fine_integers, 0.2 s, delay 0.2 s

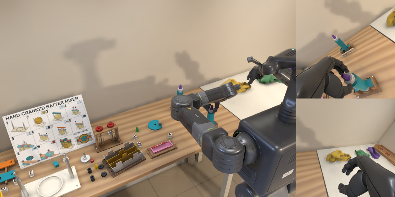R 469 -354 288, 28 17 -95, 69 -72 7, 30, tips 15 24 124, 23 69 125, 6 69 126, -10 40 66, -21 39 60. L 479 -101 161, 0 1 -100, -99 -16 0, 24, tips 15 -27 124, 24 -69 125, 6 -63 124, -10 -40 64, -21 -39 58. Base. Camera -386 677 1059, 74 -33 -58, -43 -90 -4
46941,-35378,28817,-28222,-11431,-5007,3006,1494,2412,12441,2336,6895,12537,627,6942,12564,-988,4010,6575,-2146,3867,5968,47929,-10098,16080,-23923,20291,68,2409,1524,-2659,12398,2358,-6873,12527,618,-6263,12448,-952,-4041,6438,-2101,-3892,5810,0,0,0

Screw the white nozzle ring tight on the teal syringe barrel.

46944,-35380,28815,-28223,-11426,-5006,3031,1491,2424,12441,2338,6890,12539,624,6936,12567,-991,4016,6580,-2124,3863,5973,47845,-10072,16038,-14152,28083,136,844,1574,-4179,11997,2238,-5864,12331,618,-5763,12248,-952,-4041,6138,-2001,-3892,5510,-5,-5,-2
